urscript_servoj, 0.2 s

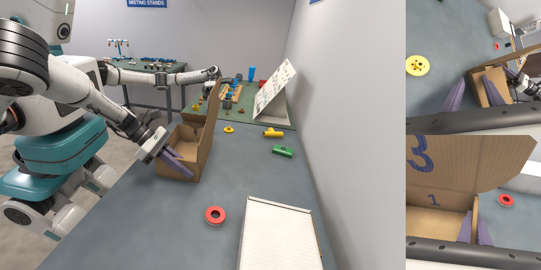R joints 124 14 -132 124 -131 70 -51, 527 -102 838, 78 -9 -61, -11 -99 0, 9. L joints 68 44 -50 67 -64 86 -172, 567 184 881, 3 -81 -59, -22 -58 78, 46. Torso joints 215. Base. Camera 612 -553 1255, -9 85 -52, 99 12 3
servoj([2.1626, 0.2487, -2.3091, 2.1632, -2.2885, 1.2180, -0.8893]) # right
rq_move(236) # right
servoj([1.1928, 0.7658, -0.8809, 1.1626, -1.1102, 1.5067, -3.0060]) # left
rq_move(163) # left
set_torso([0.215])
set_base([0.000, 0.000, 0.0000])

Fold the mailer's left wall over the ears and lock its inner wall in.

servoj([2.1565, 0.2461, -2.3105, 2.1603, -2.2954, 1.2170, -0.8835]) # right
rq_move(240) # right
servoj([1.1320, 0.7335, -0.8206, 1.2188, -1.1149, 1.4553, -3.0000]) # left
set_torso([0.216])
